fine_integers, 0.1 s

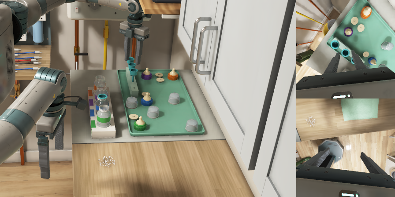R 375 -280 184, 0 0 -100, 0 -100 0, 128. L 489 568 122, 0 0 -100, 90 -44 0, 49. Base. Camera 716 -1343 1052, -6 86 -51, 99 12 8
37487,-28043,18352,-31415,13,36,12800,48882,56837,12213,26626,16665,-15,4895,0,0,0

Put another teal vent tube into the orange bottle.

37481,-28048,18352,-31411,12,46,12800,48852,56853,10795,26627,16668,-14,4895,-7,-21,-4
